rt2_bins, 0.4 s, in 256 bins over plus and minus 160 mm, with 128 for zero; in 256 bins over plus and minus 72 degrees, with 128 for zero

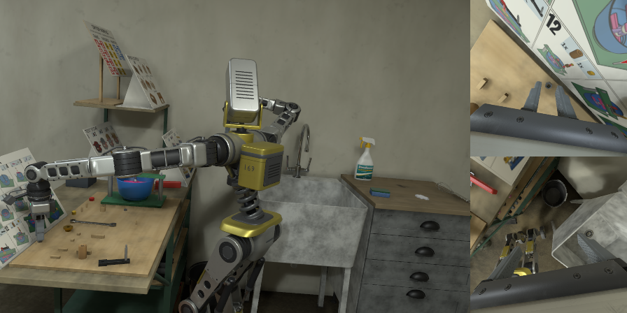R 308 -349 298, 0 0 -100, 0 -100 0, 110. L 360 652 39, 0 0 -100, 93 -38 0, 29. Base. Camera -757 1244 580, 54 -82 -20, -82 -56 9

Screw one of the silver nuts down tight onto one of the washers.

0 128 128 128 128 128 128 0 128 128 119 128 128 128 188 128 128 128
